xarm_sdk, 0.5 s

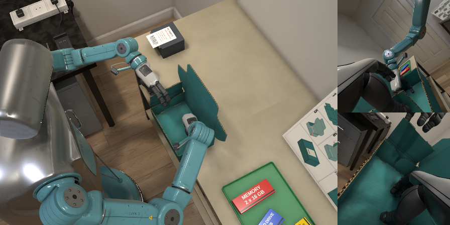R 514 -53 18, 1 1 -100, 24 97 1, 48, tips 16 15 124, 21 78 126, 4 78 126. L 450 67 146, 12 -50 -86, -20 83 -52, 73, tips 15 -2 124, 21 -91 126, 4 -91 125. Base. Camera 267 -524 1209, 16 44 -89, 90 -44 -6
right.set_servo_cartesian([513.6, -52.5, 17.6, 179.6, 0.3, 165.9])
right.set_gripper_position(429)
right.move_thumb(15.5, 14.8, 124.5)
right.move_index(21.1, 78.4, 125.7)
right.move_middle(4.3, 78.0, 125.5)
left.set_servo_cartesian([450.2, 67.0, 146.0, -148.9, 0.1, -166.2])
left.set_gripper_position(651)
left.move_thumb(15.4, -2.3, 124.2)
left.move_index(20.9, -90.9, 125.7)
left.move_middle(3.8, -90.7, 125.3)
base.move(0.0, 0.0, 0.0)

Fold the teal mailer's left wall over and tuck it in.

right.set_servo_cartesian([512.2, -53.7, 6.4, 179.7, 0.0, 166.2])
right.set_gripper_position(298)
right.move_thumb(13.6, 19.8, 123.7)
right.move_index(21.8, 79.8, 126.0)
right.move_middle(4.1, 78.2, 126.0)
left.set_servo_cartesian([456.6, 27.5, 132.6, -150.1, -0.1, -166.4])
left.set_gripper_position(534)
left.move_thumb(14.3, -4.9, 125.1)
left.move_index(20.9, -91.1, 125.7)
left.move_middle(3.7, -90.1, 125.3)
base.move(0.0, -0.1, 0.0)
